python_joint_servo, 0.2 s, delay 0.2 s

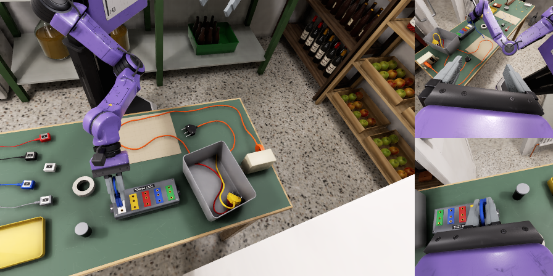R joints 48 -15 -120 101 -53 75 -45, 548 -597 99, 54 -54 -64, -71 -71 0, 14. L joints 142 33 44 91 29 -72 109, 498 30 359, -12 -84 -54, -96 22 -14, 94. Torso joints 747. Camera 773 -721 792, -12 53 -84, 88 45 16
right.servo_j([0.843, -0.260, -2.098, 1.764, -0.922, 1.311, -0.787])
right.gripper.move(0.014)
left.servo_j([2.483, 0.573, 0.772, 1.585, 0.514, -1.255, 1.906])
left.gripper.move(0.094)
torso.move(0.747)

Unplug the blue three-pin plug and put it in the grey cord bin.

right.servo_j([0.992, -0.227, -2.180, 1.791, -1.076, 1.551, -0.857])
right.gripper.move(0.000)
left.servo_j([2.488, 0.579, 0.771, 1.590, 0.513, -1.255, 1.906])
torso.move(0.746)
